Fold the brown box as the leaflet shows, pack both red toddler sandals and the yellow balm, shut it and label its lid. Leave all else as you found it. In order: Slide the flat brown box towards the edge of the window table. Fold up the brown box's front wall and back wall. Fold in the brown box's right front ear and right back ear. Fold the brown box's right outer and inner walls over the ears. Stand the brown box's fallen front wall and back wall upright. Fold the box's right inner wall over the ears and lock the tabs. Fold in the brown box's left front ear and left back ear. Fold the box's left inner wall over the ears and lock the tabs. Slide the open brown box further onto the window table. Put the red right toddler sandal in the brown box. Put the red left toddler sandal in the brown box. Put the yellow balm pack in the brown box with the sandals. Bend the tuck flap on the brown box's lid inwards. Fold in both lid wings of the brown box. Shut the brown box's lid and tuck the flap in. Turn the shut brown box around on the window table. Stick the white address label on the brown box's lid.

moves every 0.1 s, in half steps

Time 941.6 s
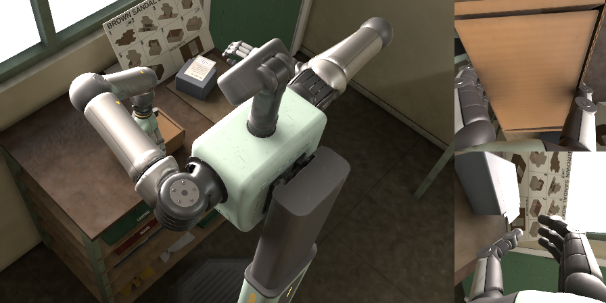C554 R526834601414525544478403512026t500478645i523521647m500521647r477521647e629755551 L456858520500600500438500579126t500584640i523416641m500418642r477422644e433738465

R496522501 L500476497500504500500t500499500i500502500
R493522501503500503500 L502450496i500501500m500500499r500499499
R493520501504500504500 L502436496t500504497i500496497m500496497r500495497
R494520500503500506500 L497436491t500501500i500497499m500502501r500502501
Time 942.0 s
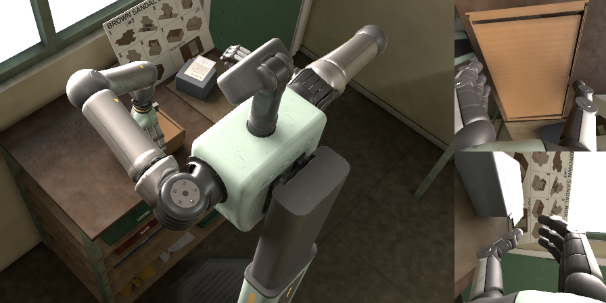C554 R525840602413522544481402510026t500478645i523521647m500521647r477521647e627762551 L456849520500600500440500580126t500583640i523417640m500418641r477420643e433732462

R496522501 L483448467503496503500t500498502i500501502m500503503r500504503
R494522503503500503500 L468466443508490506500t500498502i500501502m500504503r500505503
R493520501504500504500 L460472428510488507500t500495503i500504503m500505503r500505503e459466437
R492522500501502504500 L458470427507488507500t500494504i500506504m500507504r500506502e464464435
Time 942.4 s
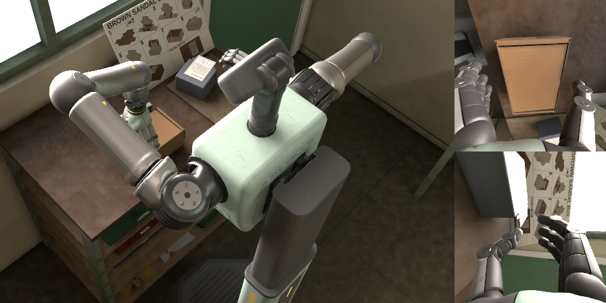C554 R524845604412518545484402508026t500478645i523521647m500521647r477521647e625770551 L450840509496600505435494576126t500583641i523417641m500420644r477423645e425724451

R493522501501502504500 L460470428507490507500t500495503i500506504m500507503e468468434
R494522503503500503500 L459472431508490509500t500495503i500506504m500506502r500505501
R496522504503500503500 L459472431508488509500t500495502i500507503m500506501r500505500
R496518501501500504500 L464474435507488507500i500508502m500505500r500505500e469492430
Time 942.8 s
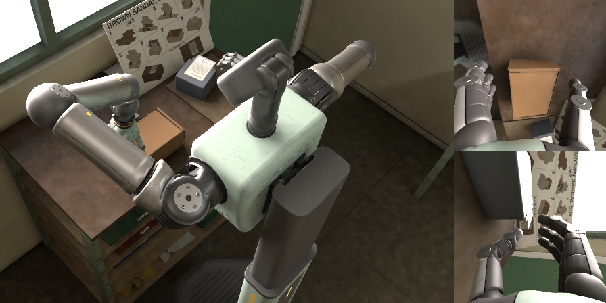C554 R522850605412515545487401507026t500478645i523521647m500521647r477521647e623777551 L440834494489599511430485569126t500577644i523424646m500428647r477430647e418718435

R496512498 L477484458t500496501i500507501m500504500r500504500
L492494483t500497500i500505500m500504500r500504500
L500498497500500500500t500497500i500504500m500504500r500504500
Lt500496500i500504500m500504500r500504500
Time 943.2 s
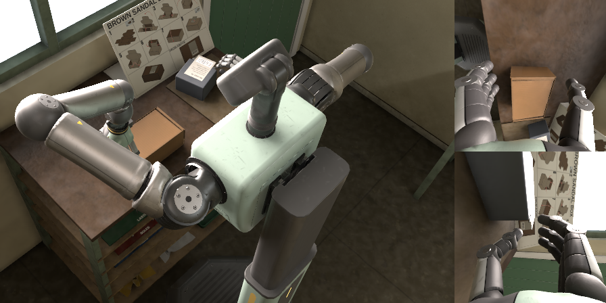C554 R522852605412514545488401507026t500478645i523521647m500521647r477521647e622780550 L437832489487598512428483567121t500573645i523432647m500434647r477436647e416717429

Lt500496500i500504500m500504500r500504500
Lt500496500i500504500m500504500r500504500
L497500494t500496500i500504500r500504500
R500496497 Lt500496500i500504500m500503500r500504500
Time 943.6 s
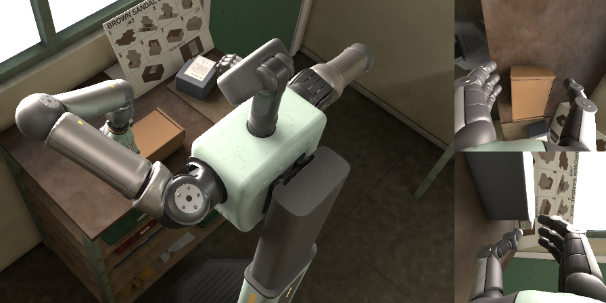C554 R522852605412514545488401507026t500478645i523521647m500521647r477521647e622780550 L437832489487598512428483567111t500568645i523437647m500439647r477440647e415717428

Lt500496500i500504500m500503500r500504500
Lt500496500i500504500m500503500r500504500
Lt500496500i500504500m500504500r500504500
Lt500496500i500504500r500504500
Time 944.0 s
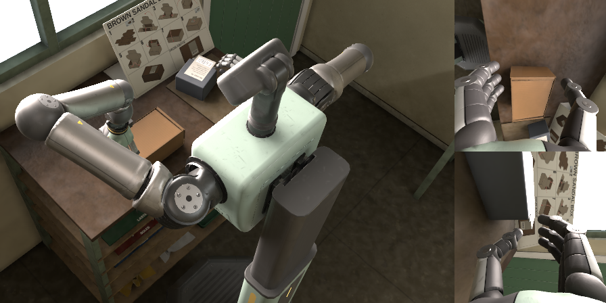C554 R522852605412514545488401507026t500478645i523521647m500521647r477521647e622780550 L437832489487598512428483567103t500563646i523442647m500442647r477445647e415718428

Lt500496500i500504500m500504500r500504500
Lt500496500i500504500m500504500r500504500
Lt500496500i500504500r500504500
Lt500496499i500504500m500504500r500504500
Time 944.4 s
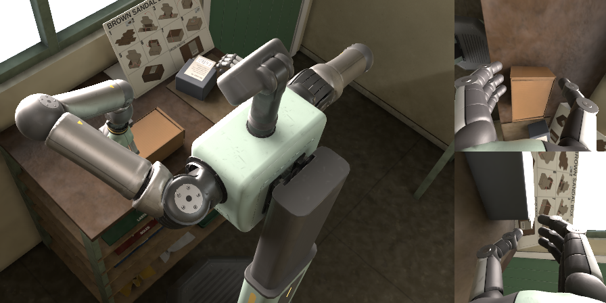C554 R522852605412514545488401507026t500478645i523521647m500521647r477521647e622780550 L437832489487598512428483567095t500559646i523446647m500446647r477449647e415718428

Lt500496499i500504500m500504500r500504500
Lt500496500i500504500m500504500r500504500
Lt500496500i500504500m500504500r500505500
Lt500495500i500504500m500504500r500505500
